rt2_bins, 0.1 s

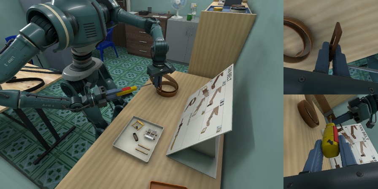R 326 -173 121, 68 74 -1, 19 -16 97, 28. L 486 -34 121, -1 2 -100, -68 -73 -1, 8. Base. Camera 650 -655 568, -30 72 -63, 92 38 -1

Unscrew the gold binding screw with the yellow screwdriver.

0 128 128 127 156 157 129 252 128 128 128 128 128 128 255 128 128 128
